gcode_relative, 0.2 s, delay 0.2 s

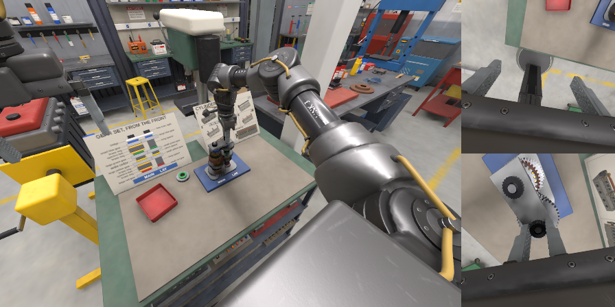R 651 -395 239, 0 0 -100, 96 -29 0, 24. L 455 56 555, 0 0 -100, 0 -100 0, 110. Base. Head -35 43. Camera 119 -48 724, 60 -42 -68, -57 -82 0

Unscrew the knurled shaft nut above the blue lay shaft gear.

T1 G91 G1 X-0.4 Y0.4 Z-0.1 A0.0 B0.1 C8.2 S39.1
